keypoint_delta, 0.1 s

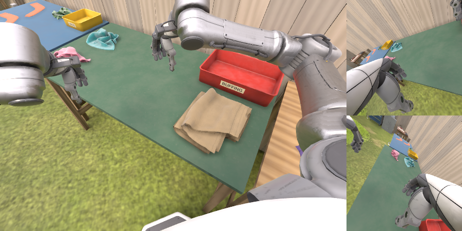R -31 331 503, 0 100 -1, -56 1 83, 67, tips 12 10 134, 25 94 136, 7 92 135, -11 94 132. L -303 369 396, 1 100 0, 24 -1 -97, 66, tips 12 -9 134, 25 -92 135, 7 -92 135, -11 -92 131. Base. Head -20 52. Camera 630, 0 78 62, 100 0 0

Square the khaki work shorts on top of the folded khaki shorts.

R524506518497500505499501491t500503500i500498500m500499500r500498500 L552504507503501516500501486t500493500i500503500m500502500r500500500 B500500500
